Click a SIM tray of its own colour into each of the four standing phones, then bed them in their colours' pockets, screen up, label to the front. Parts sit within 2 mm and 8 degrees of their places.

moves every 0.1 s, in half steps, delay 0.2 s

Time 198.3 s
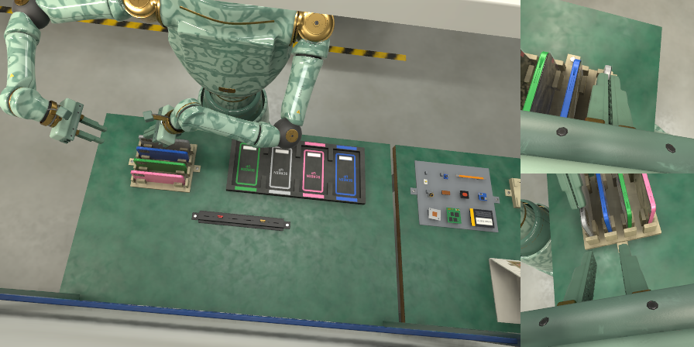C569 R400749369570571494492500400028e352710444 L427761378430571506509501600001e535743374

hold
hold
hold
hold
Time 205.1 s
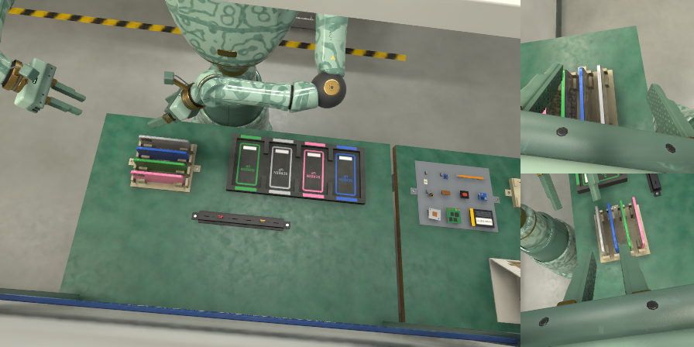C569 R400707369570571495493500400028e357674444 L445737385424564507534531589098e560696383

L572512518502508534500
R504506501 L571502512504500534500
R512514500 L568494506506492533500
R526532499 L569490498506484532500
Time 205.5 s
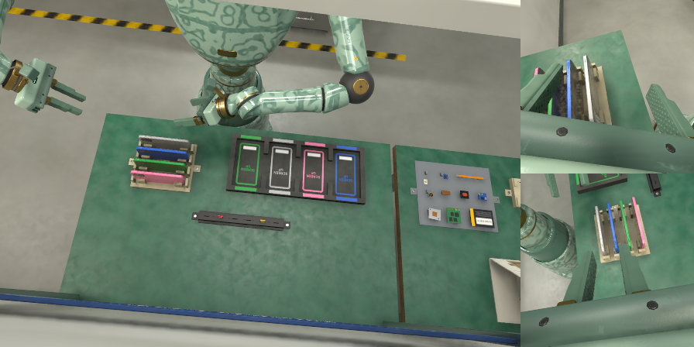C569 R400707369570571495493500400028e357675444 L461741389411544512531538587098e581702393

R541550501 L570490494505478528500
R553564501 L571492489502474522500
R561574499 L569496486497470515500
R560578497500502498500 L562500483493468505500
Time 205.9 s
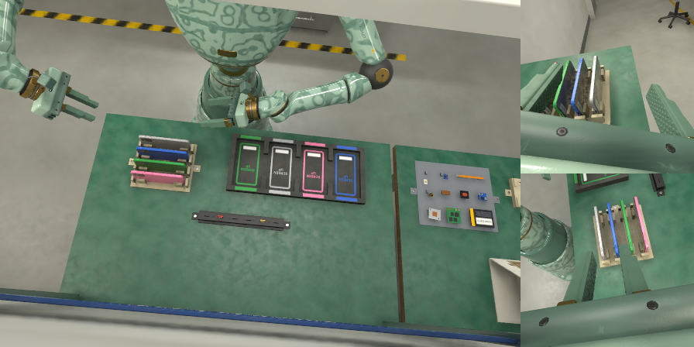C569 R409718369570571495493500400028e359679443 L477739387403524498508540591098e597709412

R560578497 L556504482489468498500
R560576497 L548506483486470492500
R559574500 L542508484486472488500
R555572498 L540514483483474483500
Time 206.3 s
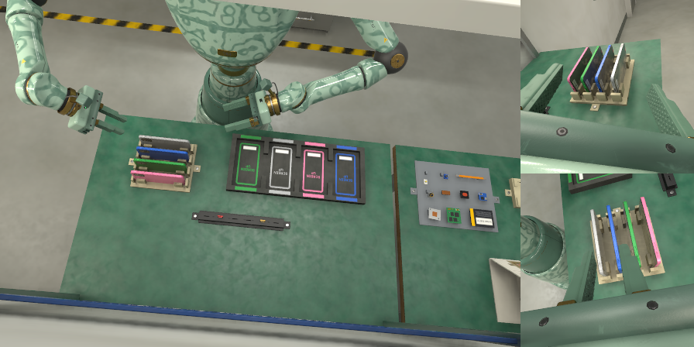C569 R422735368570571495492500400028e363689440 L490740384407524473487547587098e607701416

R551566499 L532518488482478481500
R539550501 L525514492487484484500
R526530499 L515508495492490489500
R514516500 L508504499495494493500
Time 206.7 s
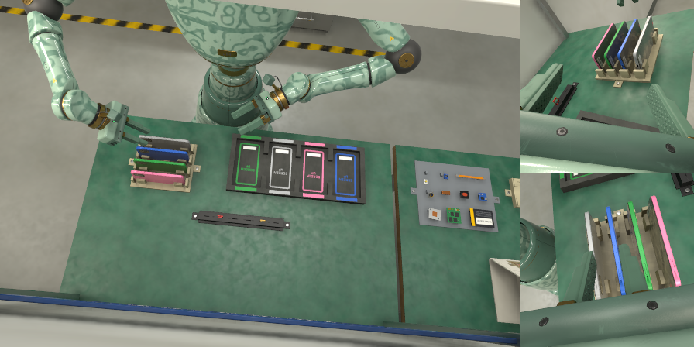C569 R433749368571571495492500400028e368696438 L497743381415530456480558579098e608695412

L502502500
hold
hold
R500502500
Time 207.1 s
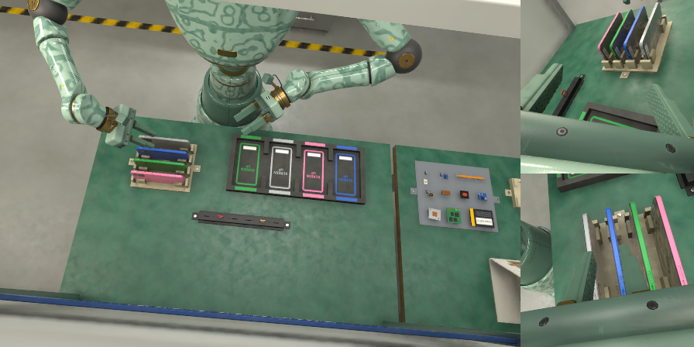C569 R435752368570571494492500400028e370699437 L498744380419532452480562576098e609695412

R496510499
R491520495
R489534494498500500500
R488546492
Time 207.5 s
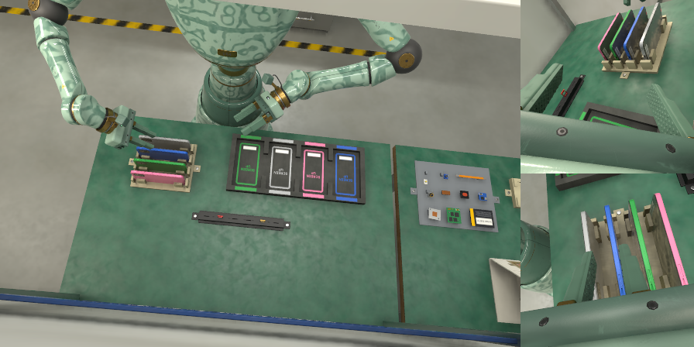C569 R434754367570571494492500400028e370700436 L498744380419532452480562576098e609695412

R491546494498500502500
R495540497
R498534500
R500526502
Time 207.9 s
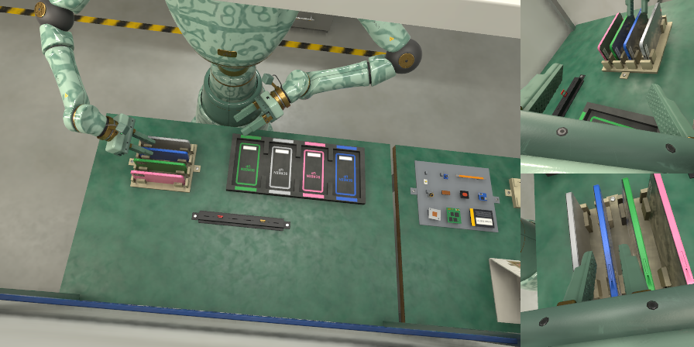C569 R432763366570571494492499400028e373702435 L498744380419532452480562576098e609695412

hold
R500502500
R500500500500500500472
hold
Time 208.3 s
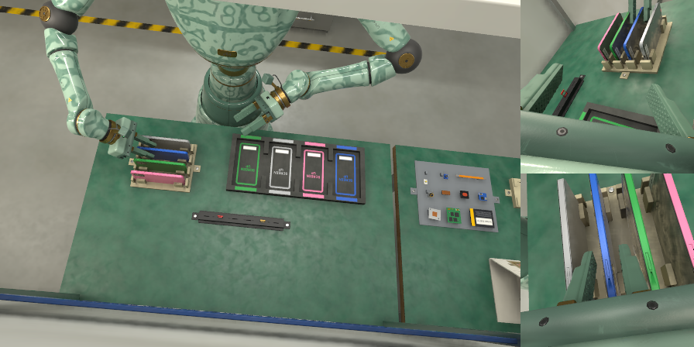C569 R432768366570571494492499400028e375705435 L498744380419532452480562576098e609695412

hold
hold
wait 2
R500486500
R500470500
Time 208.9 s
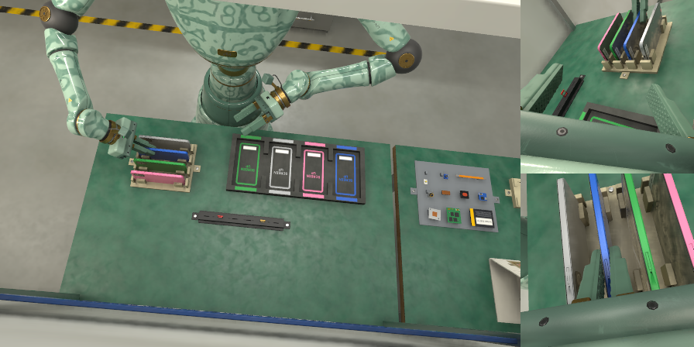C569 R432768366570571494492499400009e375705435 L498744380419532452480562576098e609695412

R500448500
R498432500
R502418500
R506416501504500499500
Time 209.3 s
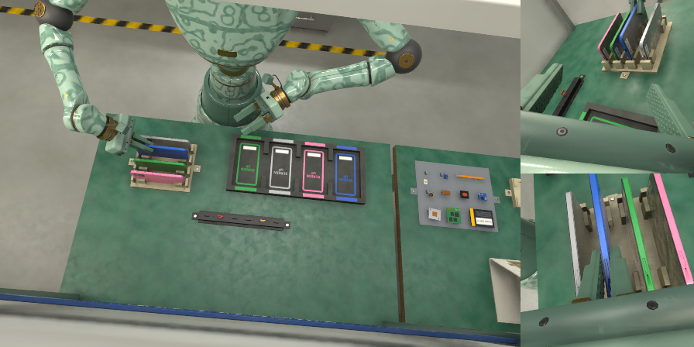C569 R432760366569572494492499400009e373702435 L498744380418532452480562576098e609695412

R516436501511502502500
R530462499517502503500
R546482498523500506500
R559494500530502509500
